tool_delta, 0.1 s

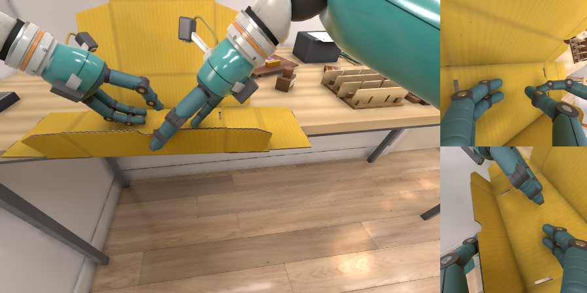R -68 180 234, -65 76 -5, 26 28 92, 96, tips 0 -57 146, 12 56 147, -12 57 146. L -143 190 300, 58 74 33, 81 -56 -18, 35, tips 0 27 145, 12 -26 147, -12 -24 145. Base. Head -8 44. Camera 1023, 0 69 72, 100 0 0

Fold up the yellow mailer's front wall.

R501503502500500500500t500501500i500500500m500500500 L493490511500499499522t500500500i500500500m500458501 B500500500
